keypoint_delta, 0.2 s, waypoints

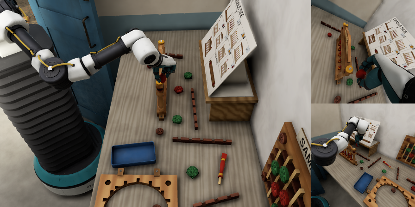R -19 749 851, 0 100 0, 61 0 79, 25, tips 15 25 125, 24 65 125, 6 65 125, -10 41 59, -22 40 54. Base. Camera 1024, -5 73 68, 100 6 0

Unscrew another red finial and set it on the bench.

R500530480506500515494500485t501508499i499496499m500496499r500500500l500500499 B500500500
